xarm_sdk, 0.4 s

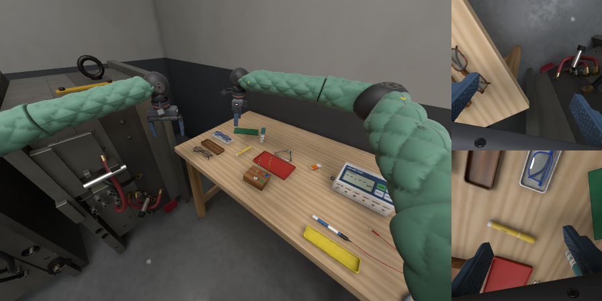R 887 -140 975, -1 0 -100, 95 -32 -1, 85. L 761 195 987, 0 0 -100, 0 100 0, 110. Camera 151 -7 1348, 78 -7 -62, -9 -100 0
right.set_servo_cartesian([887.1, -140.2, 975.2, -179.4, 0.5, 71.5])
right.set_gripper_position(657)
left.set_servo_cartesian([760.7, 195.0, 987.1, 179.9, -0.1, -180.0])
left.set_gripper_position(850)

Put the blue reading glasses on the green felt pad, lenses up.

right.set_servo_cartesian([946.8, -97.0, 916.2, -179.9, 0.5, 46.0])
left.set_servo_cartesian([760.9, 195.9, 986.8, 179.9, 0.0, -180.0])
